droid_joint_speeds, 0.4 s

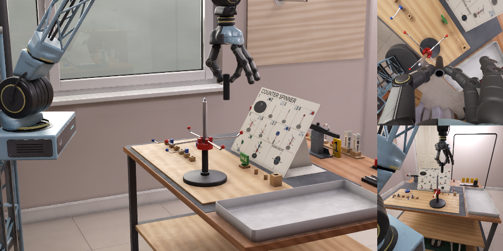R joints 21 29 47 90 -23 70 52, 721 146 387, 1 0 -100, 93 -37 1, 17, tips 0 -23 175, 30 99 175, 0 17 178, -30 95 176. Torso joints 479. Base. Camera 564 -1870 702, 1 97 -24, 100 -1 -1

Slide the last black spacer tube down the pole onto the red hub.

[0.32, -0.28, 0.29, 0.39, 0.12, -0.11, -0.86, 0.99, 0.000, 0.000, 0.000, 0.000, 0.000, 0.000, 0.000, 0.000, 0.000, 0.000, 0.000, 0.000, 0.000, 0.000, 0.000, 0.000]
